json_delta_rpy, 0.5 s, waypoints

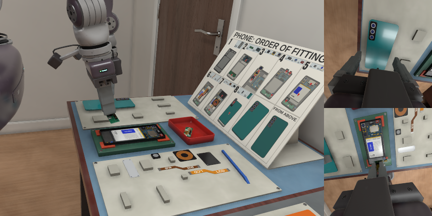R 331 -26 97, 21 1 -98, 2 -100 -1, 9. L 374 214 43, 0 0 -100, 1 -100 0, 94. Base. Camera 194 -640 362, 38 84 -38, 92 -38 8

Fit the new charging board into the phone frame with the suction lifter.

{"right": {"position": {"x": -10.2, "y": 8.4, "z": -29.8}, "rotation": {"roll": 8.2, "pitch": -4.6, "yaw": -0.4}, "grip": 0.00}, "left": {"position": {"x": -0.7, "y": -0.4, "z": 0.4}, "rotation": {"roll": 0.1, "pitch": 0.0, "yaw": 0.1}}, "base": {"forward": -0.1, "left": 0.0, "turn_left": 0.0}}
